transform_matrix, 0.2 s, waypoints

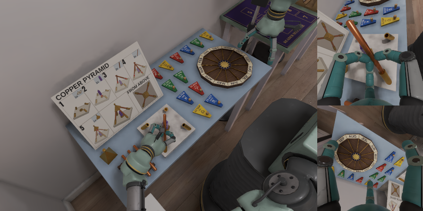R 402 -273 246, 0 0 -100, 0 100 0, 142, tips 0 -82 147, 71 41 147, -71 41 147. L 462 228 87, 32 -79 -52, -86 -48 20, 6, tips 0 18 133, 6 -4 132, -6 -4 132. Base. Camera 164 454 876, 43 -32 -84, -67 -74 -7
right matrix: -1.000 0.003 -0.002 0.402 0.003 1.000 0.000 -0.273 0.002 0.000 -1.000 0.246; gripper: 0.142; thumb: 0.000 -0.082 0.147; index: 0.071 0.041 0.147; middle: -0.071 0.041 0.147
left matrix: 0.404 -0.858 0.319 0.462 -0.385 -0.475 -0.791 0.228 0.830 0.197 -0.523 0.087; gripper: 0.006; thumb: 0.000 0.018 0.133; index: 0.006 -0.004 0.132; middle: -0.006 -0.004 0.132
base: 0.000 0.000 0.000

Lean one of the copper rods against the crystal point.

right matrix: -1.000 0.003 -0.001 0.402 0.003 1.000 0.000 -0.274 0.001 0.000 -1.000 0.246
left matrix: 0.413 -0.853 0.320 0.457 -0.374 -0.479 -0.795 0.232 0.831 0.208 -0.516 0.078; gripper: 0.000; thumb: 0.000 0.013 0.129; index: 0.000 0.000 0.127; middle: 0.001 0.000 0.127
